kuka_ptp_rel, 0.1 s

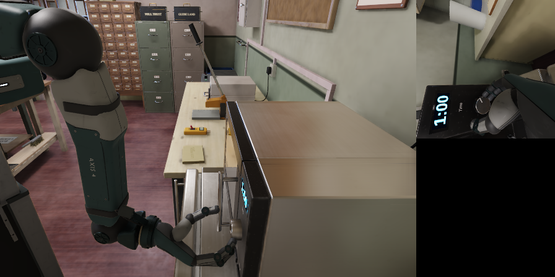R joints -25 94 91 -91 132, 573 257 1014, 56 76 33, 75 -30 -59, 55, tips 15 12 124, 21 81 125, 4 83 125. Torso joints 938. Camera 741 -56 1399, -48 75 -46, 84 55 1

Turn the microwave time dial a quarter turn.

PTP_REL {A1 -0.13, A2 -0.04, A3 0.06, A4 0.09, A5 2.95}
GRIP(39.8)
